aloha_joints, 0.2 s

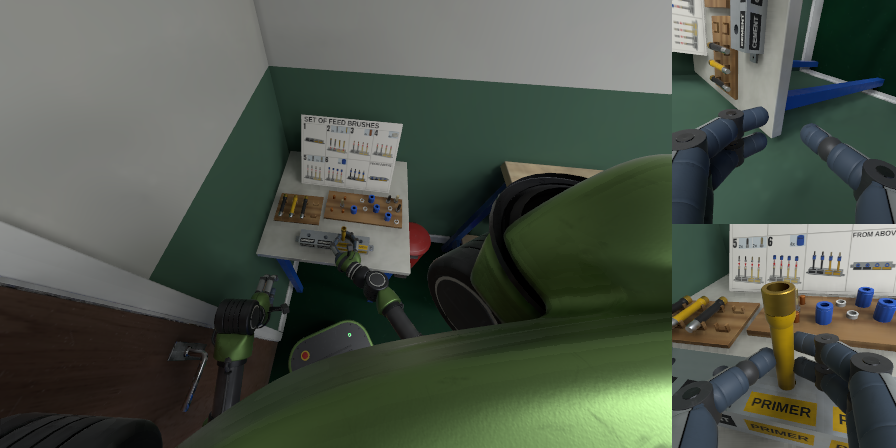R joints -4 -35 108 99 -22 -5, 443 -202 76, 93 -26 -26, -26 -96 2, 11, tips 0 -14 144, 12 14 146, -12 14 147. L joints -25 -31 137 0 -98 -1, 350 93 114, 67 -33 -66, -60 29 -75, 26, tips 0 22 145, 12 -21 147, -12 -21 147. Torso joints 705. Base. Head -22 60. Camera 93 -26 845, 46 -19 -86, -38 -92 0
[-0.438, -0.543, 2.394, 0.003, -1.704, -0.013, 0.20, 0.000, 0.022, 0.145, 0.012, -0.021, 0.147, -0.012, -0.021, 0.147, -0.066, -0.604, 1.889, 1.722, -0.375, -0.090, 0.08, 0.000, -0.014, 0.144, 0.012, 0.014, 0.146, -0.012, 0.014, 0.147, 0.705, 0.000, 0.000, 0.000, -0.392, 1.044]

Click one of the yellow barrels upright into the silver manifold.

[-0.438, -0.543, 2.392, 0.004, -1.702, -0.013, 0.21, 0.000, 0.022, 0.145, 0.012, -0.021, 0.147, -0.012, -0.021, 0.147, -0.066, -0.604, 1.892, 1.715, -0.375, -0.084, 0.11, 0.000, -0.016, 0.144, 0.012, 0.016, 0.146, -0.012, 0.017, 0.147, 0.706, 0.000, 0.000, 0.000, -0.389, 1.042]
